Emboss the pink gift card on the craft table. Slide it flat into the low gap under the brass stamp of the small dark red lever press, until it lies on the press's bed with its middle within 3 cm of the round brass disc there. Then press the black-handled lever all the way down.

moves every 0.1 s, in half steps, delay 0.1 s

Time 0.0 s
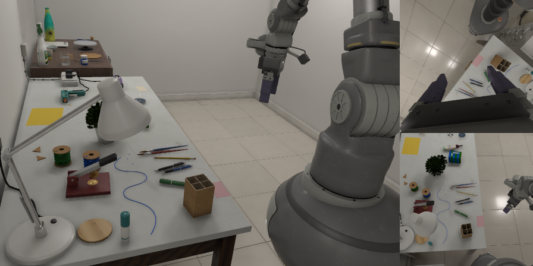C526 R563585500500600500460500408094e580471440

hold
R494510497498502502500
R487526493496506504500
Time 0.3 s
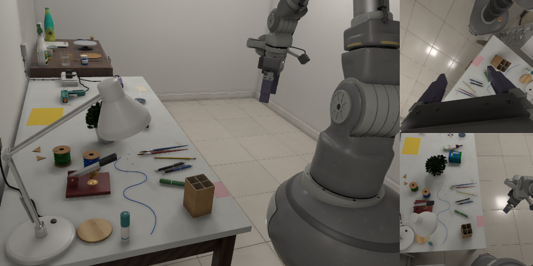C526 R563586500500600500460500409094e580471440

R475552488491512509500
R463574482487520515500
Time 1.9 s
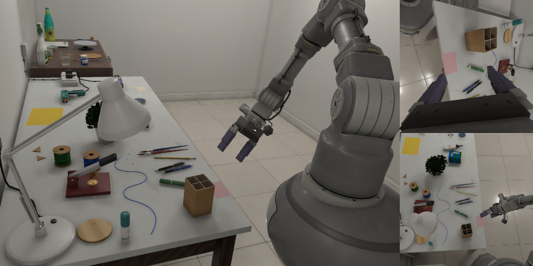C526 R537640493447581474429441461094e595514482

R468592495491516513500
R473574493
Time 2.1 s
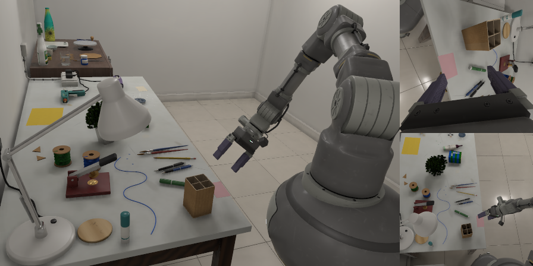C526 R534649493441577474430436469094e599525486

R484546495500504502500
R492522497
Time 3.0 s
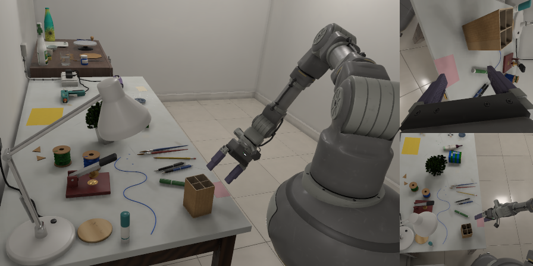C526 R530658492439575475430434471094e599538489

R467530489
R478526494
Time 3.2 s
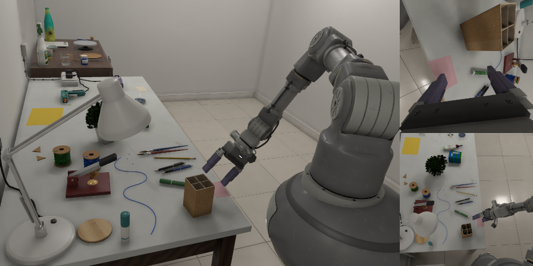C526 R526661491439575475430434472094e597541489

R490520497
R496512500
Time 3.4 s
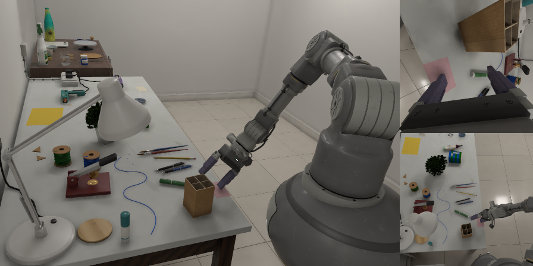C526 R524663490439575476430434472094e596544490

hold
R502504500
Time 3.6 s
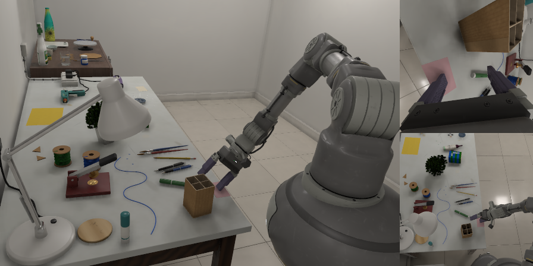C526 R523664490439575476430434472094e595545490

R508504503
R514504503
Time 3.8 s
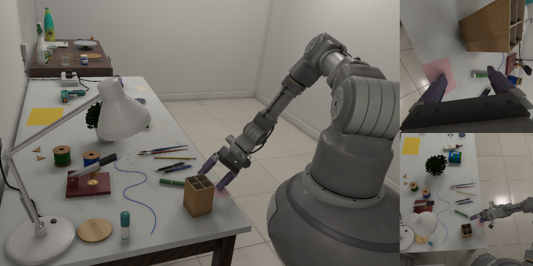C526 R523664490439576476430435472093e595545490

R520504506
R521504508
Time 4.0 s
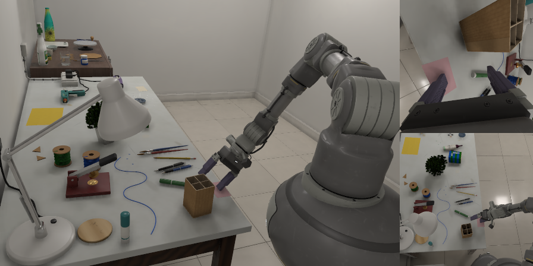C526 R524664490439575476430434472093e596545490

R518504506
R514502505
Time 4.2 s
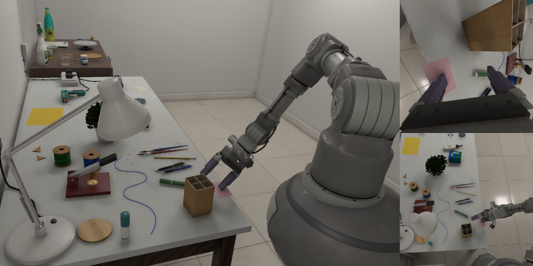C526 R525664491439575476430434472093e596545490

R514494505500500504500
R521484508497500508500
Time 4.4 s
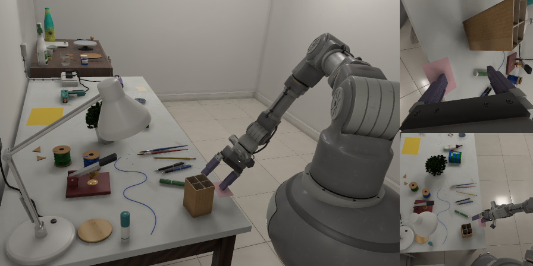C526 R526664491439575476430434472093e597545490

R533480511495500516500
R543482514492500521500
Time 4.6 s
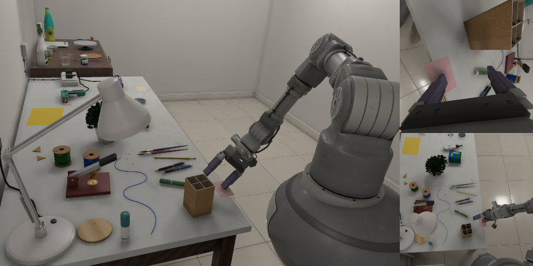C526 R528663492437573475432432473094e599545489

R551488517489500527500
R548496519489500531500
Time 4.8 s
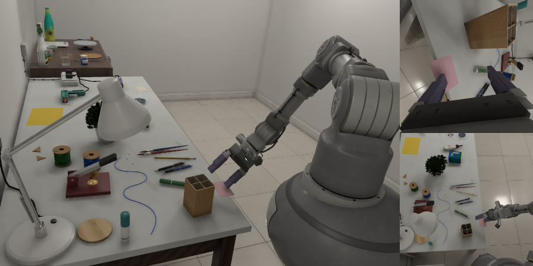C526 R532662493432568473437427474094e604546489

R539512516487500531500
R525528508489500531500
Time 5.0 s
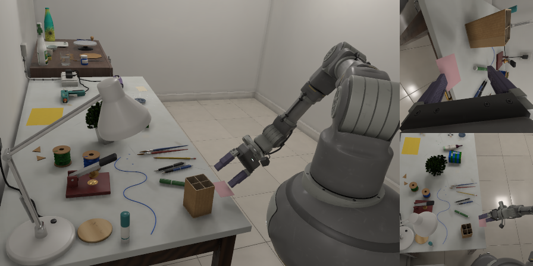C526 R536661495426561471444421477094e610549488

R508536501492500521500
R492530495
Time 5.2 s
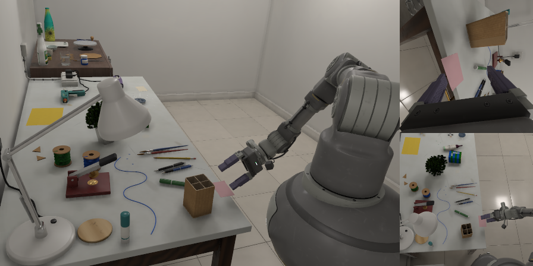C526 R538664496421553468451415480094e613557487

R488518495
R492508497500502500500
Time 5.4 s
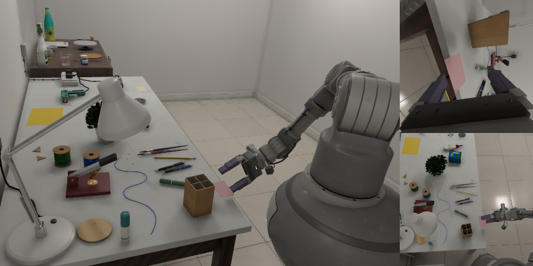C526 R538666496420550468453414481094e614562486

hold
hold
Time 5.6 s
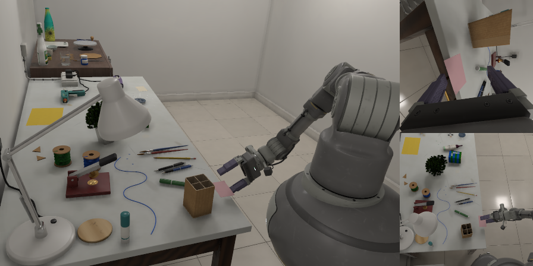C526 R537667495420550468453413481094e613563486

hold
R500500500500500500460
R500500500500500500460
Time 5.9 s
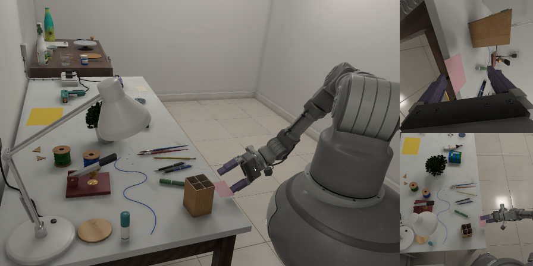C526 R537667495419550468453413482094e614563486

R500500500500500500460
hold
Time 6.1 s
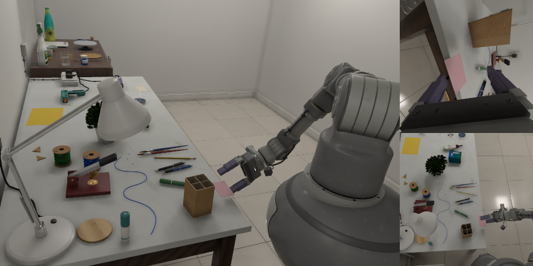C526 R537667495419550468453413482092e614564486

R500498500500500500460
R500498500500500500460
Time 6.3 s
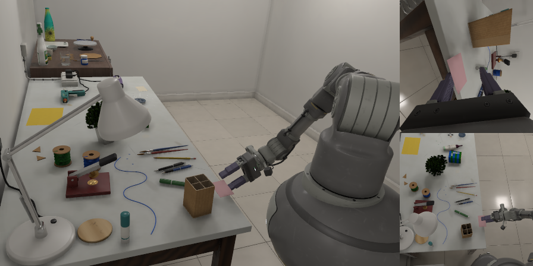C526 R537667495419550468453413482049e614564486

R500500500500500500460
hold
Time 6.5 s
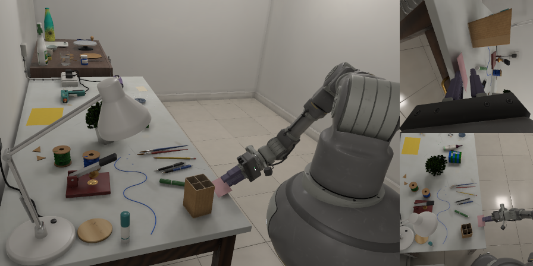C526 R537667495419550468453413482010e614563486

R500500498
hold
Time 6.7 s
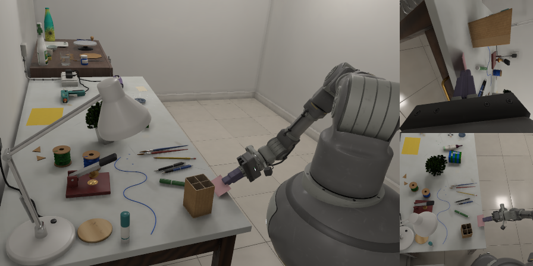C526 R537667495419550468453413482000e614564486

hold
hold
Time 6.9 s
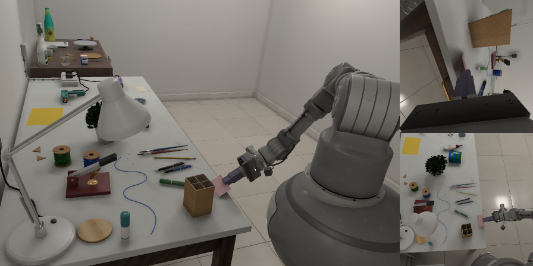C526 R537667495419550468453413482000e614564486

R489482507
R474466516
R444448523
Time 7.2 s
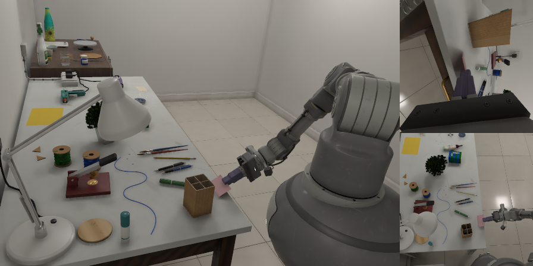C526 R537667495419550468453413482000e614563486

R417444526500500502500
R389450528500502504500
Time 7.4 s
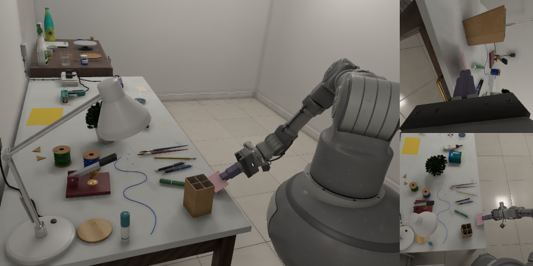C526 R533663497419550469453413482000e612560487

R375464524497504506500
R367478522497504506500
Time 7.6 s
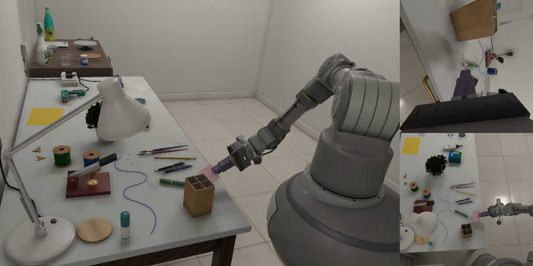C526 R524658500419549469454413482000e607558488

R364488519497504506500
R364496515499506506500
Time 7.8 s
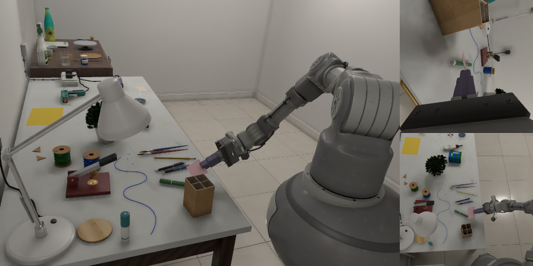C526 R513656501418548469455412483000e600559489

R362500511499506506500
R363504505499506506500
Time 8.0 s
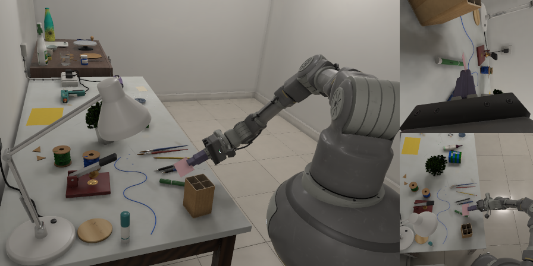C526 R501655503417546469457411484000e592561490

R363506501499506506500
R362510491497506506500
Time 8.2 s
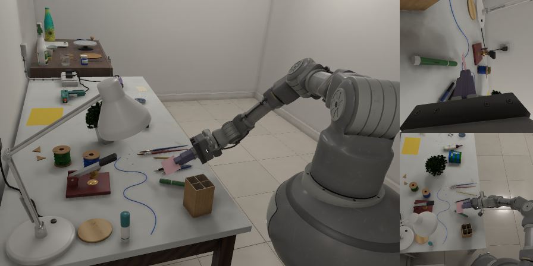C526 R489655503416545470458411485000e584565490

R367512483499506506500
R372516472499506506500
